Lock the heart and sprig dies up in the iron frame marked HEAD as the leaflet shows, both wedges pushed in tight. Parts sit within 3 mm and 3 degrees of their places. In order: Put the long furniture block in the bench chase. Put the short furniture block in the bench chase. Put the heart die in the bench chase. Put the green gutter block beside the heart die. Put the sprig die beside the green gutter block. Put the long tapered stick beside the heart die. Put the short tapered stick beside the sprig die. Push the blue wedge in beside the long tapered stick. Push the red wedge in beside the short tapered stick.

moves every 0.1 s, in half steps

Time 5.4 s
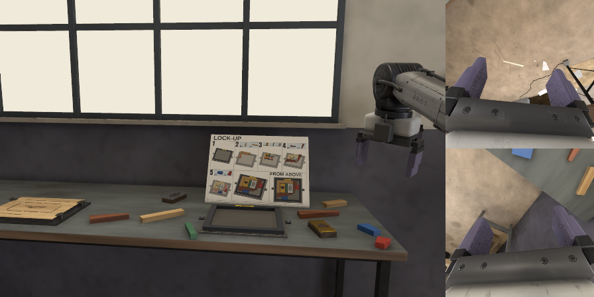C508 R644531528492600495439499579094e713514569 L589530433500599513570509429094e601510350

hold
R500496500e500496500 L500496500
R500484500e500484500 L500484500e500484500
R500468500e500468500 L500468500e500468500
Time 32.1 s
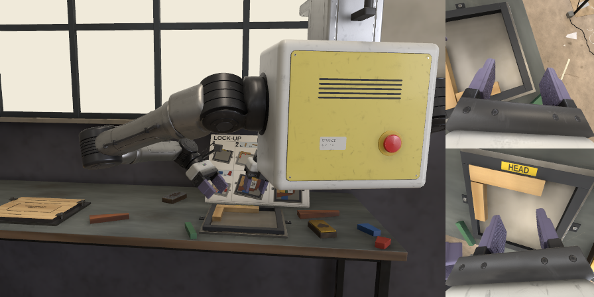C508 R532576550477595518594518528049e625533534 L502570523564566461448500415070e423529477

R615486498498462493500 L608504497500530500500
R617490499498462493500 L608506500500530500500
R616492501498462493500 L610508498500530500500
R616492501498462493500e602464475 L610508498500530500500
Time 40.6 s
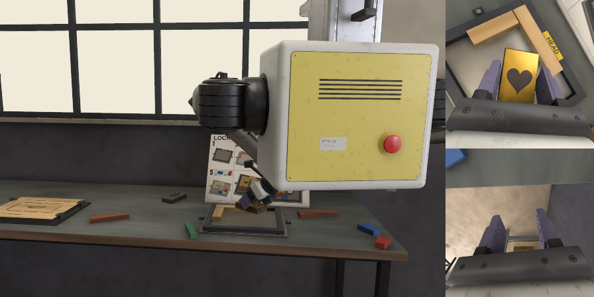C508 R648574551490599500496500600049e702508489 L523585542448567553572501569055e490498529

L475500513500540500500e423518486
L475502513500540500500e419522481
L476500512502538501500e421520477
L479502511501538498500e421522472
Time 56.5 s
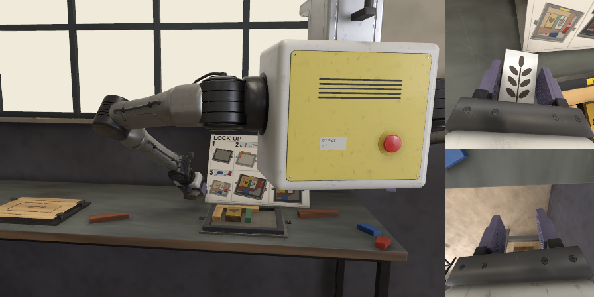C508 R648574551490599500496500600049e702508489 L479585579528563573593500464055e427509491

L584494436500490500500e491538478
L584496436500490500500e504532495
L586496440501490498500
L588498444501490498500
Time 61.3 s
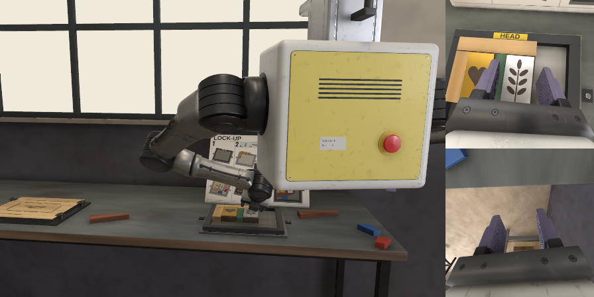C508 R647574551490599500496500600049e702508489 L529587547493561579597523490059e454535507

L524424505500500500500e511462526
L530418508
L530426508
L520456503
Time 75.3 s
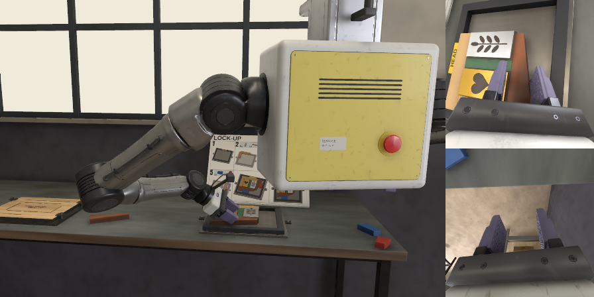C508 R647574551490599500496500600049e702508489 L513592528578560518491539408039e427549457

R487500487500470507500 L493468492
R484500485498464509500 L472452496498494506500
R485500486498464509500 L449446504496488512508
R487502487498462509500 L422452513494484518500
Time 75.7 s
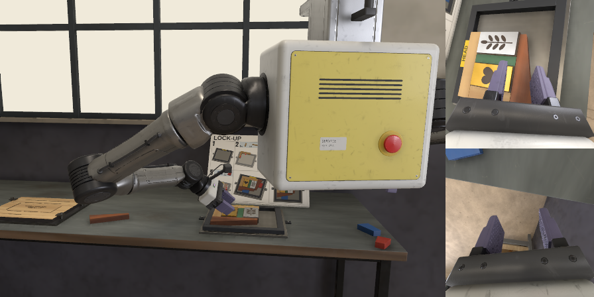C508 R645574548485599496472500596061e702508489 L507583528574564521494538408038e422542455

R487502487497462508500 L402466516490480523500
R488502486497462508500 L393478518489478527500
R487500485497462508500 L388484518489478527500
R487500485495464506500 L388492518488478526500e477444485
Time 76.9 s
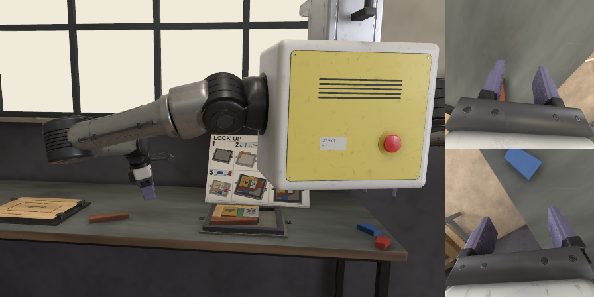C508 R636575537485594470410499543080e698511495 L437578538518597517523513404046e412520451

R488502483493464502500e487502520 L389518513482484524500
R488504483492464501500 L393526514482484524500
R488502483492462501500 L399532513482484524500
R488502483492462501500 L420542509480486523500
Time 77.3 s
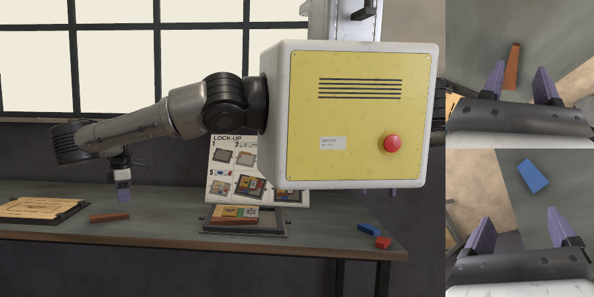C508 R633575534493592461401500517080e695512499 L414583541500600505533505406046e414523458

R489504484492466501500 L441544505481488521500
R493502490494478501500 L470532502489492514500
R498500496 L492514501495498506500
hold
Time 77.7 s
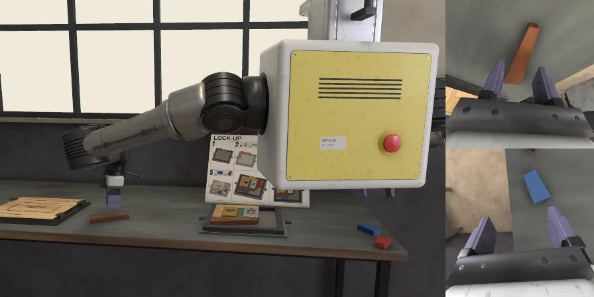C508 R632576531500590457400499500080e693513501 L405589541490599496538500408046e417526464

hold
L502500501
hold
L500512500
L496532499
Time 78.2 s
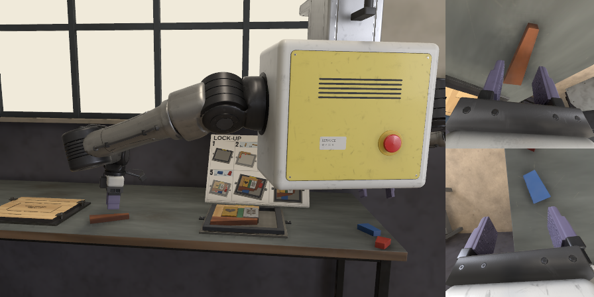C508 R632576531499590457400499500080e693513501 L405590541490599496538500408046e417527464

L495542496501500498500
L497540498
L498530499
L499522502
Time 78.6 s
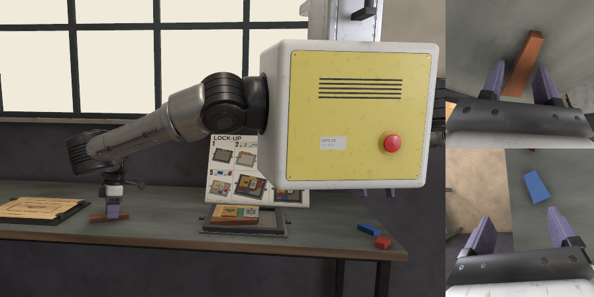C508 R632576531499590457400499500080e693513501 L405598541491599496538500408046e419530465

L500514500
hold
hold
L499498502500500500460
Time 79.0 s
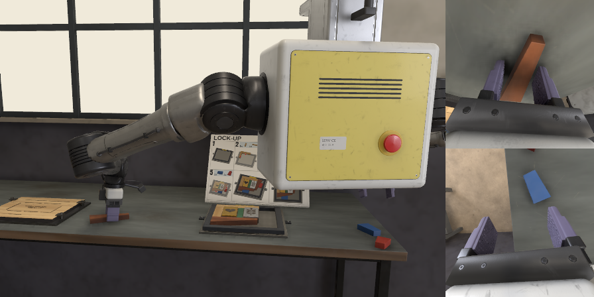C508 R632576531499590457400499500080e693513501 L405600541490599496538500408046e419531465

L500500503500500500460
L502500501500500500460
hold
hold
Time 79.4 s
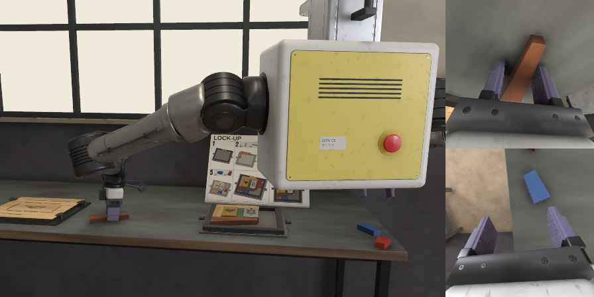C508 R632576531499590457400499500080e693513501 L405600541490599496538500408040e419531465

L500500500500500500460
L500500500
hold
hold
hold
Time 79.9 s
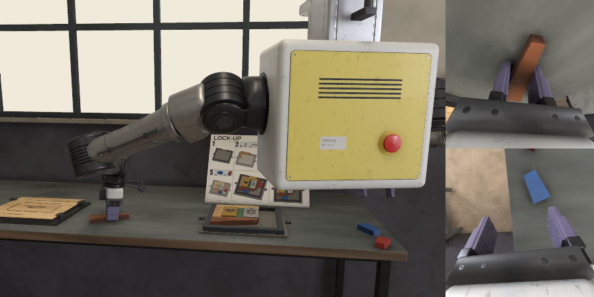C508 R632576531499590457400499500080e693513501 L405600541490599496538500408029e419531465

R496502492496484499500 L500486500
R491504485493470500500 L504472501
R487504485493462500500 L524462501502508501500
R489504484491462498500 L553464500500518500500e489480489
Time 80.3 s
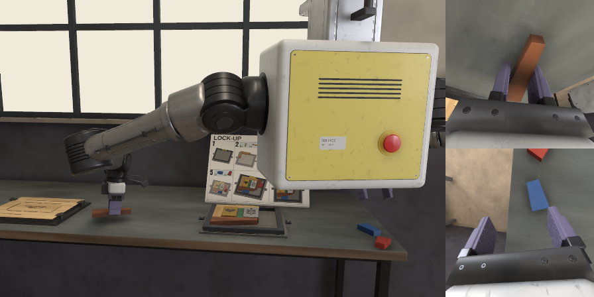C508 R630576529509588454402499479080e691514504 L408594541490599497534501406029e418529464

R492504484492462497500 L576472500500526500500e490484493
R491504485492462497500 L586480503498534499500
R488504486492462497500 L589486503498538499500
R488506486492464497500e476502525 L589490503501538498500
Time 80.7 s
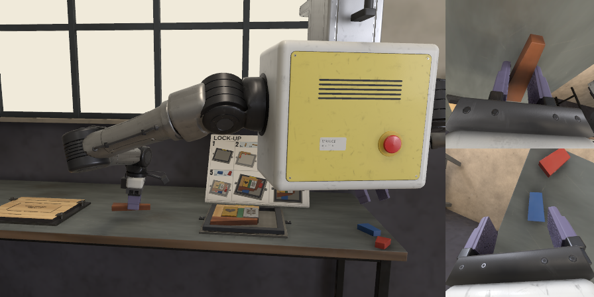C508 R628578525524585454412500453080e686516509 L427590542489599499510500400029e417527463

R491506485492464497500 L589492503501538498500
R490506487494462495500 L589494503500540500500
R490506487492462494500e471492531 L590496504498538499500
R490506487495462494500e465474539 L589496503498538499500
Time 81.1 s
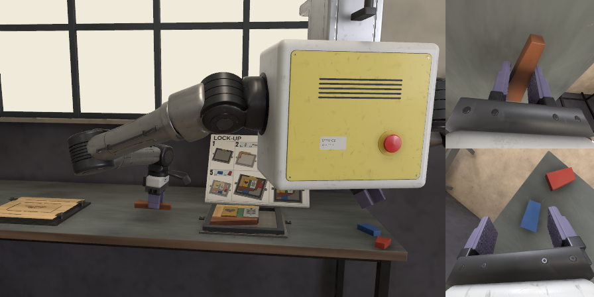C508 R626579523540582458428499430080e681516515 L446589542490599502481500402029e419529466

R490506490495462494500e464466540 L589494503500538500500
R490508490495464494500e460470540 L590496504500538500500
R492508491495464494500e463482532 L589496503500538500500
R492508491495462494500e461484531 L589498503500538500500
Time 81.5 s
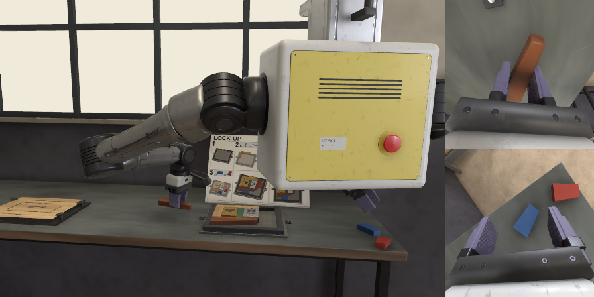C508 R624580520554578468450499413080e673510522 L465588543491599505454500411029e423533472

R492508491496462492500e456486531 L590498501500538500500
R492508494498464493500e462490526 L590498504498538499500
R494508495498464493500 L590498504501538498500
R495510496499462492500 L590500501501538498500
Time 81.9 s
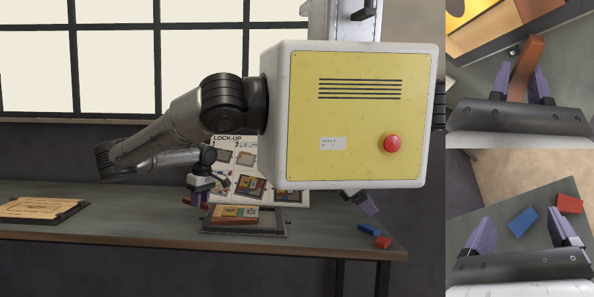C508 R622582519565574484476500403080e665508528 L484588543493599508431501427029e430537480

R495510496499462492500 L590502501500538500500
R494510498499464492500 L589500503500538500500e542512547
R496510502499464492500e453484525 L590500504500538500500
R498510503499462492500e448480525 L589500503500538500500
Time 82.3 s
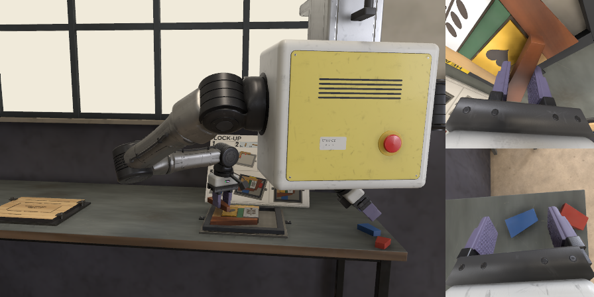C508 R621585519572570502504500400080e656508532 L503588544495599509413500450029e439540490

R499508504502462491500e460488520 L589502503498538499500
R500510503500466493500 L590504501498538499500
R500506500501478496500 L592502502501540498500
L592502502501540498500
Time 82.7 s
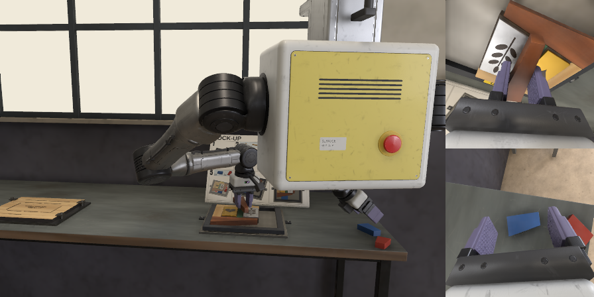C508 R621586519573566518524500403080e650507535 L523589544498599510403501477029e450543499

L589504503500538500500
L584506502500538500500
R500500500 L573508500500538500500
L556510500500536500500
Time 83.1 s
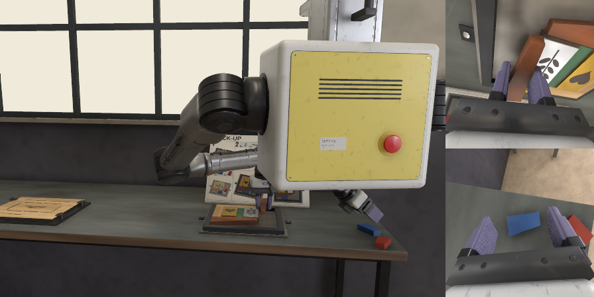C508 R622586519573566518524500403080e649507535 L538590544500600510400500502029e463545506

L530506500500522500500
hold
hold
hold
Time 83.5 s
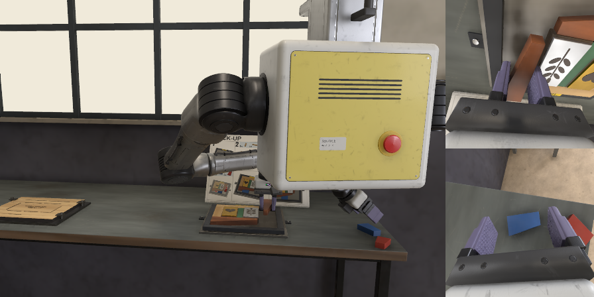C508 R621586519573566517524500403080e649507535 L542591545501600510401500512029e466545508

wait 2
L500508497e497498500
L501516496501500498500
L500524497
L498530499
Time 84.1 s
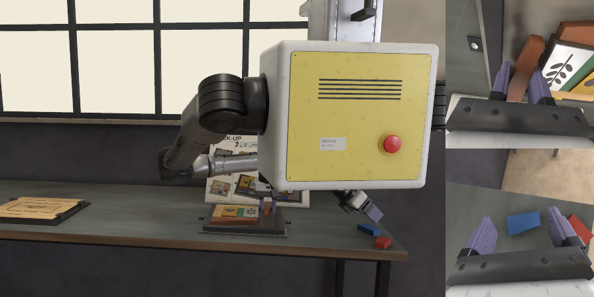C508 R621586519573566517524500403080e649507535 L542594544502599510401501511029e466546507

L500526500
L502516501
L501508506
L500506507500498500510
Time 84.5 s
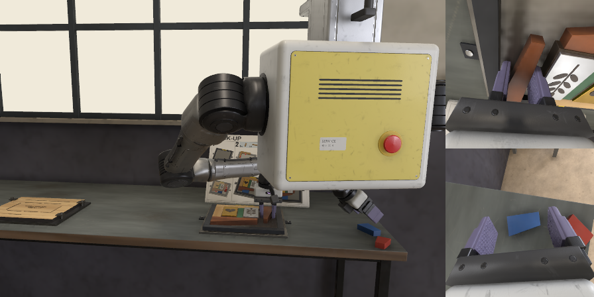C508 R621586519573566517524500403080e649507535 L542598544502599510401501512029e466548506

L501502506500498500505
hold
hold
L500500500500500503500
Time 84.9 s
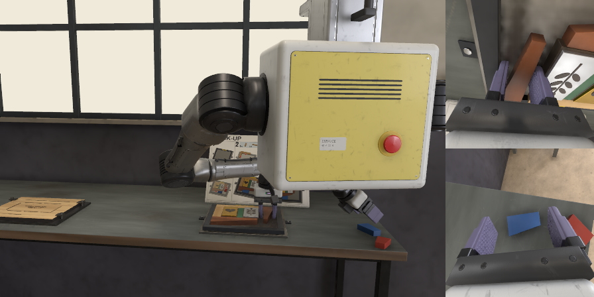C508 R621586519573566517524500403080e649507535 L542598545502599510401501511034e467548506

L500496497502500514500
L501490496503500522500
L502488497504500528500
L501488496504500531500
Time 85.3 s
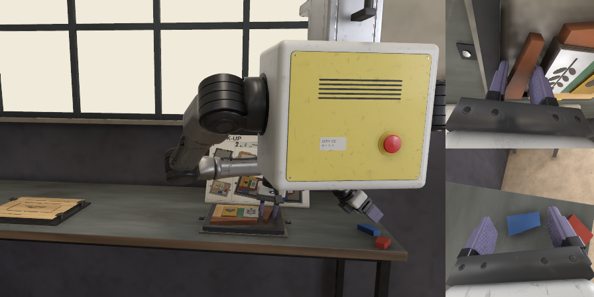C508 R621586520573566517524500403080e649507535 L542597544488599512401487511034e471546510

L499490494504500531500
L501492496502500530500e540482523
L502494497502500530500e542472527
L503494500504500528500e541468529
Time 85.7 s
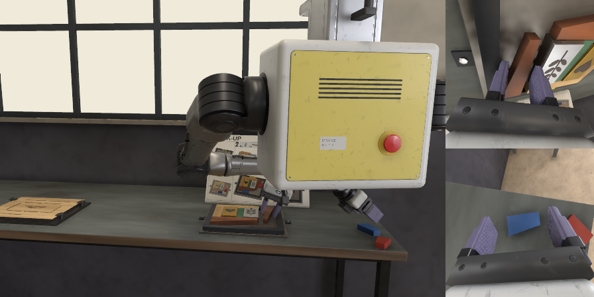C508 R621586519573566517524500403080e649507535 L542595544466593515407465510034e480542515

L499498502501500518500e526472522
L493500500e505478514
L484500501e490480507
L478500503e482482504
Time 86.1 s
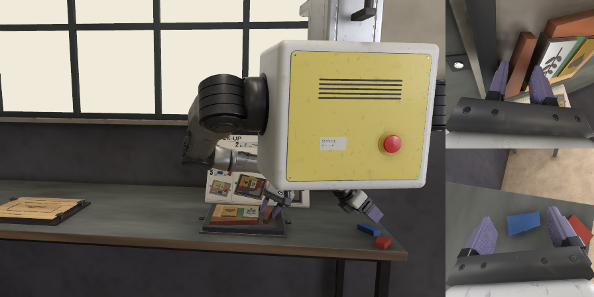C508 R621586519573566517524500403080e649507535 L541595544459590515410457510034e482537518

L478500503e480488500
L482500504
L490500503
hold
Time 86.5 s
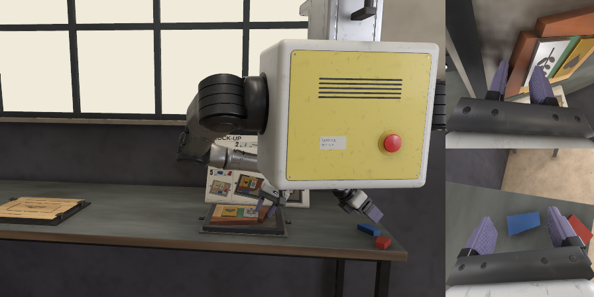C508 R621586519573566517524500403080e649507535 L537595544459590515410458510035e479535518

L497500500
hold
R502502501 L500498500
R518516503 L504484501
R531534506 L507466498e503470515
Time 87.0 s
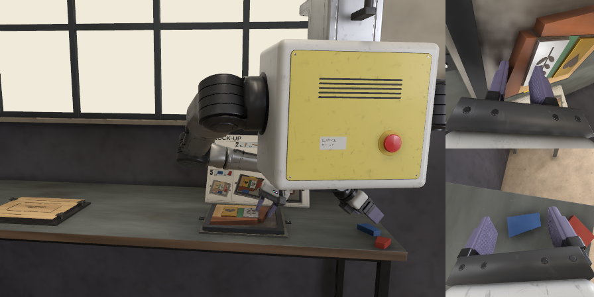C508 R623587520573566517524500403080e650508535 L538593544459590515410457510035e479535518

R531540506 L491448488500500497500e481444518
R519536505 L466436479499500494531e452424513
R506528502 L434442464499500489500e418436492
R498520499500498500460 L417454454497500488500e395462470
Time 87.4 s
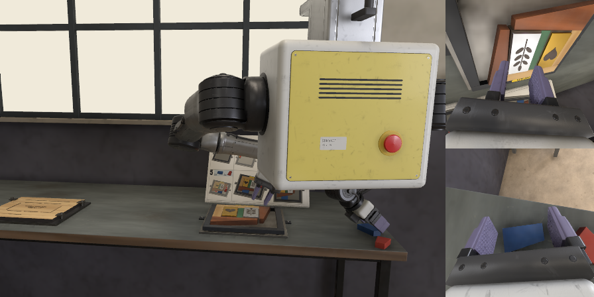C508 R628595521573566517523500403080e653511533 L531581540463592515408461510034e469522520

R498510499501500498460 L407468447498500486500e384476451
R500502500500500500460 L412476450497500488500e391480444
R500500500500500500500 L444486467499500492500e432488460
R500500500500500500460 L481496488
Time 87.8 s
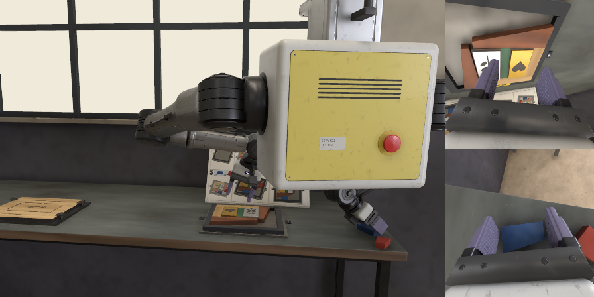C508 R627596521573566518524500403069e652512534 L514576530471595514405470511065e449517510

R503498500500500500460
R502498501500500500490
R500500500500500500490
R500500500500500500490
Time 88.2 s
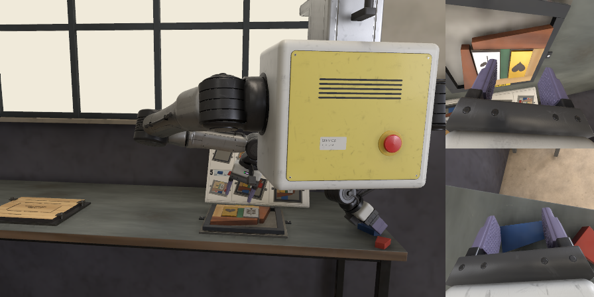C508 R627596521573566518524500403064e652512534 L515576530472595514405470511065e449518510

R500500500
L500500500
hold
hold
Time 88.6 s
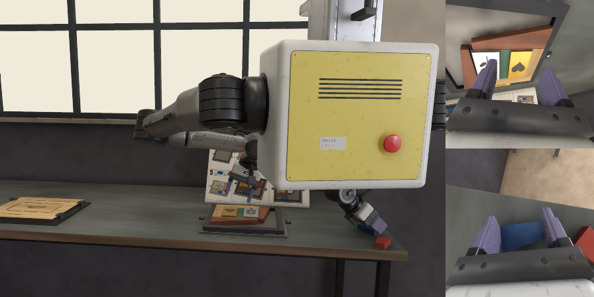C508 R627596521573566518524500403064e652512534 L515576530471595514405470511065e448518510

hold
R500486500 L461494478499500494500
R497472500 L420488456499500489500
R472464496500508500500 L399488445498500486500
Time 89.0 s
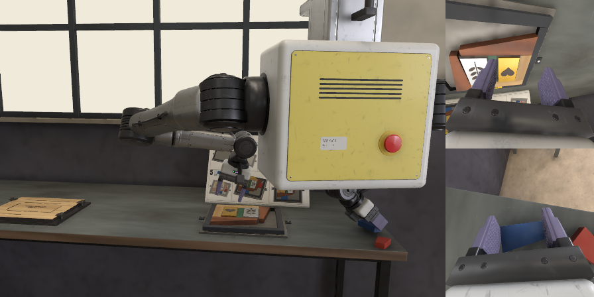C508 R627592521573566517523500403064e653510534 L504574524477596514404475511065e439516503

R450464497498518499500 L401492444498500486500
R437470497500528500500 L403494446498500486500e407472381
R430480496500534500500 L403494446498500486500e417468371
R426488494500536500500e441500518 L403496446497500488500e426466363
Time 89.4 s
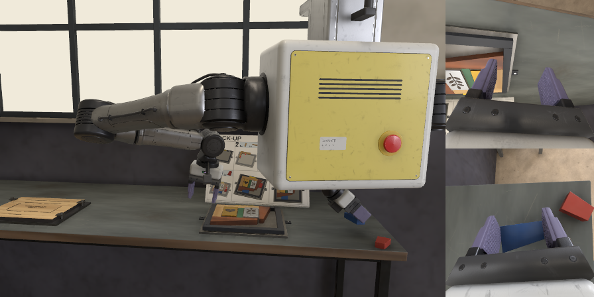C508 R613587520575566501502500400064e645510536 L483573513487598513402485511065e419511477

R426490494500538500500e434494517 L404498444497500488500
R426490498500538500500 L405500447498500486500
R425494496500538500500 L409502448498500486500
R425496493500538500500 L418504452498498486500
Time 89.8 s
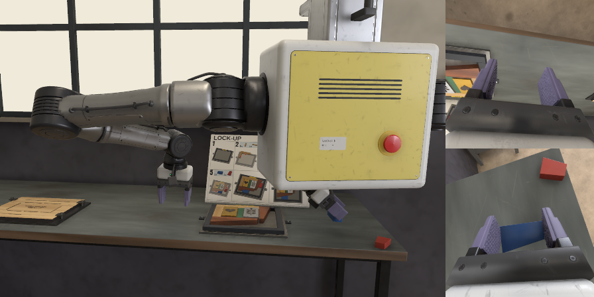C508 R597585519573566481474500403064e633511539 L464573501497599511401496511065e409504446

R424496494500538500500 L434504462500498487500
R424496497500538500500 L462504481500500493500
R424496497500538500500
R427498497500538500500
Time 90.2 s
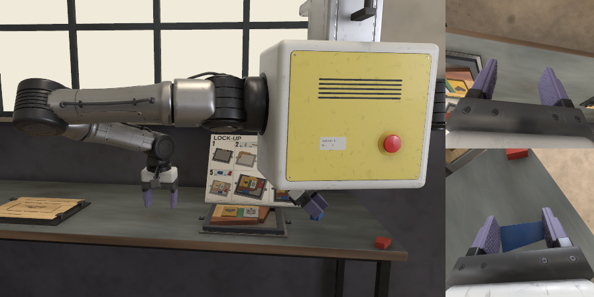C508 R580584518565566461448500414064e624516539 L457574498502599511401500511065e408500432

R424498497500538500500
R421500495500538500500e460514497
R421500495502538501500e460512497
R421500497502538501500e464514495 L500500500
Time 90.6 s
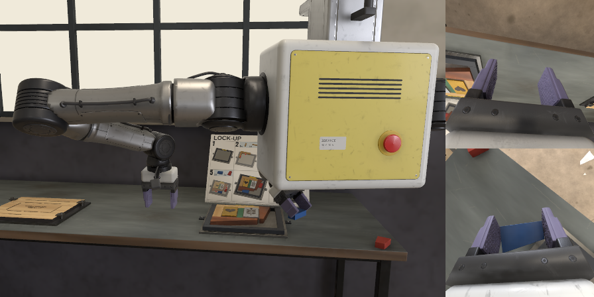C508 R563584517551566445426500432064e615519538 L457574498501599511401500511065e408500433

R421500497499538502500e465518493
R422502496499538502500
R421502497500538500500
R421502497500538500500
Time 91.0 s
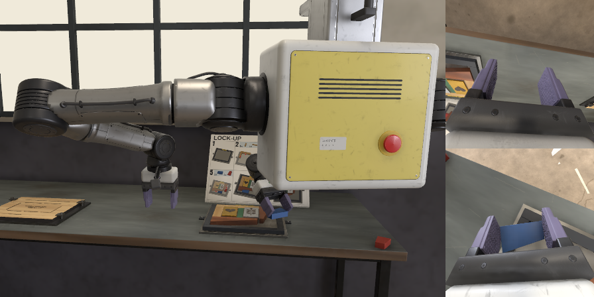C508 R547584516533565432410500456064e607523537 L457574498501599511401500511065e408500432

R421502497502538501500
R420502499502538501500
R420504499500538500500
R423506499500538500500
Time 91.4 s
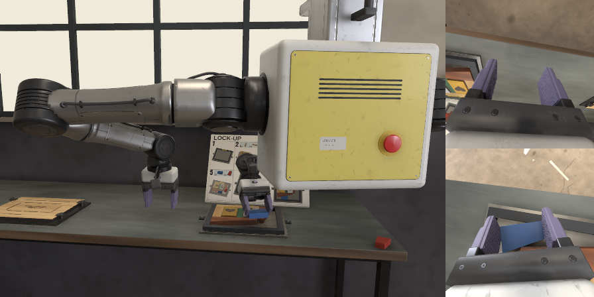C508 R529585516513566426402500482064e599527534 L457574498501599511401500511065e408500432

R430508499500538500500
R440508499502538501500
R453510502502536501500
R472508501500522500500
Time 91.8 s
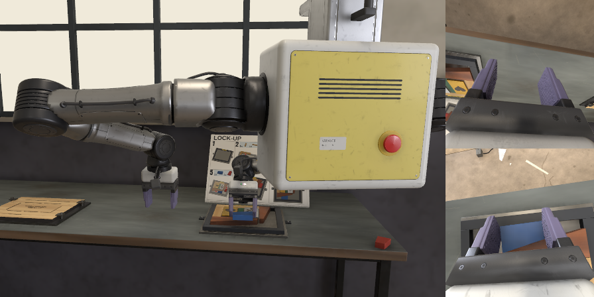C508 R518587516494566425400500509064e596531532 L457574498501599511401500511065e408500432

R490502500500508500500
hold
hold
hold
hold
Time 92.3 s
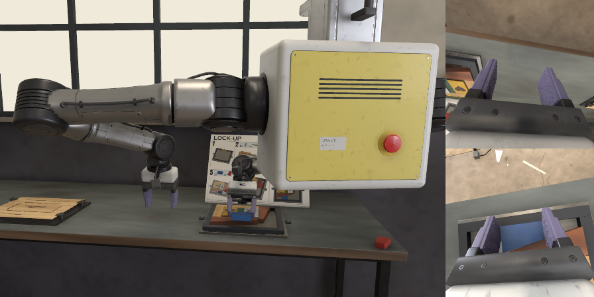C508 R517587516493566425400500510064e596531532 L457574498501599511401500511065e408500432

R503510502
R505520504
R503528502
R500530500
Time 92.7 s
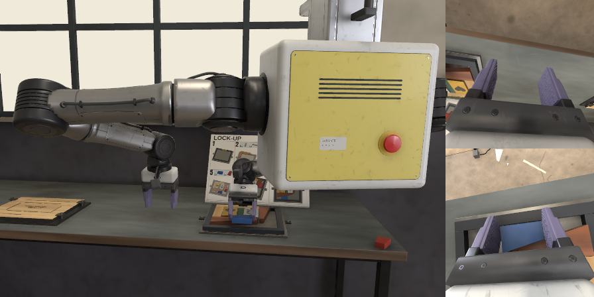C508 R518590517493566425400500510064e596533531 L457574498501599511401500511065e408500432

R498526499
R498516499
R492510501
R484506501
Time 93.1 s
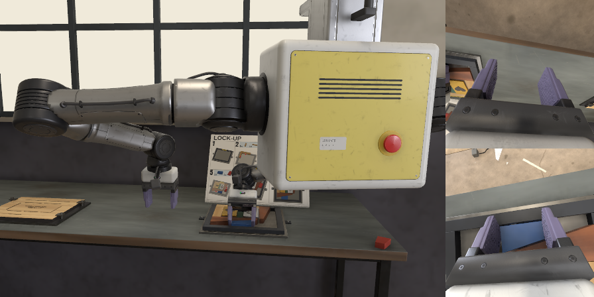C508 R517594516493566425400500510064e594535529 L457574498501599511401500511065e408500432

R478502499
R476502499
R478502499
R478502499
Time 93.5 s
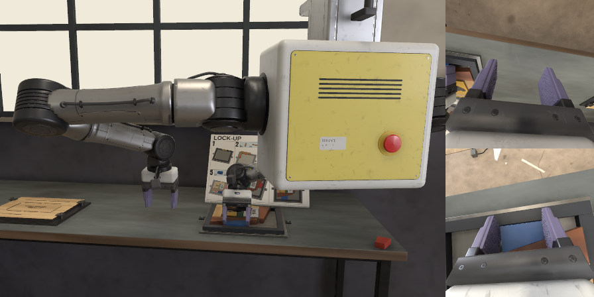C508 R512594517493566425400500510064e589535528 L457574498501599511401500511065e408500432

R483502499
R487502500
R489502501
R488502503
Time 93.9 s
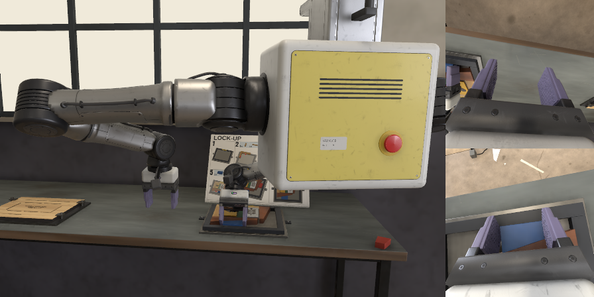C508 R510594516492566425401500510064e586536526 L457574498502599511401500511065e408500433

hold
hold
R493502502
R499502502500500503510
